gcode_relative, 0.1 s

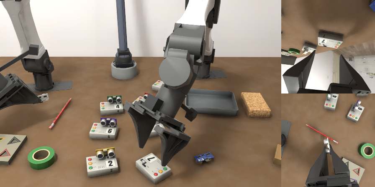R 294 -280 86, -12 48 -87, 92 39 9, 13. L 537 5 59, 32 -54 -78, 88 47 3, 75. Camera 1000 -105 480, -86 15 -49, 17 99 0

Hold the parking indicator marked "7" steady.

T1 G91 G1 X0.0 Y0.0 Z0.0 A0.0 B0.0 C0.0 S3.0
T2 G91 G1 X-0.8 Y0.2 Z-5.2 A0.1 B0.3 C-0.1 S74.9
